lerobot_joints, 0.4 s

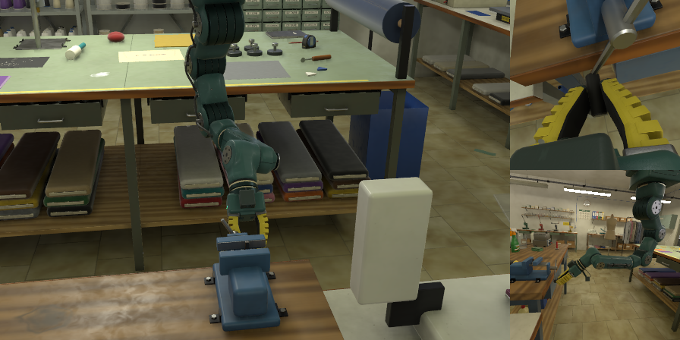R joints -17 -39 50 85 -17 -49 22, 439 17 -10, 76 0 -65, 0 -100 0, 13. Torso joints 296. Base. Camera 1467 -145 656, -90 15 -41, 16 99 1
{"j1.pos": -16.5, "j2.pos": -39.4, "j3.pos": 50.5, "j4.pos": 85.2, "j5.pos": -16.7, "j6.pos": -48.9, "j7.pos": 22.2, "grip.pos": 14, "t1.pos": 296.3, "forward.pos": 0.0, "left.pos": 0.0, "turn_left.pos": 0.0}

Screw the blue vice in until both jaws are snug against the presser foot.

{"j1.pos": -20.4, "j2.pos": -40.5, "j3.pos": 59.3, "j4.pos": 92.5, "j5.pos": -17.2, "j6.pos": -64.1, "j7.pos": 20.9, "grip.pos": 5, "t1.pos": 296.8, "forward.pos": -0.1, "left.pos": 0.0, "turn_left.pos": 0.0}
